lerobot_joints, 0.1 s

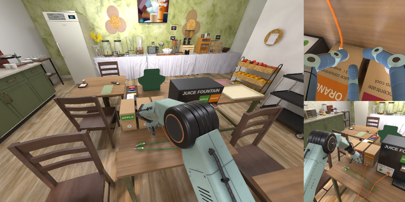R joints -24 37 83 -45 46 -11, 604 151 899, 39 -33 -86, 45 88 -13, 27, tips 0 -21 145, 21 12 147, -17 7 145. Torso joints 230. Base. Camera 63 206 1496, 83 -3 -56, -4 -100 0
{"j1.pos": -23.9, "j2.pos": 37.4, "j3.pos": 82.7, "j4.pos": -45.4, "j5.pos": 45.9, "j6.pos": -11.0, "grip.pos": 19, "thumb_x.pos": 0.0, "thumb_y.pos": -21.2, "thumb_z.pos": 145.3, "index_x.pos": 20.9, "index_y.pos": 12.5, "index_z.pos": 146.6, "middle_x.pos": -17.1, "middle_y.pos": 7.1, "middle_z.pos": 144.6, "t1.pos": 229.9, "forward.pos": 0.0, "left.pos": 0.0, "turn_left.pos": 0.0}

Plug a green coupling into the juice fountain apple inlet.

{"j1.pos": -24.3, "j2.pos": 36.2, "j3.pos": 81.1, "j4.pos": -32.3, "j5.pos": 48.2, "j6.pos": -35.8, "grip.pos": 22, "thumb_x.pos": 0.0, "thumb_y.pos": -23.2, "thumb_z.pos": 146.3, "index_x.pos": 21.7, "index_y.pos": 12.7, "index_z.pos": 147.2, "middle_x.pos": -19.8, "middle_y.pos": 10.9, "middle_z.pos": 146.4, "t1.pos": 229.8, "forward.pos": -0.1, "left.pos": 0.0, "turn_left.pos": 0.0}
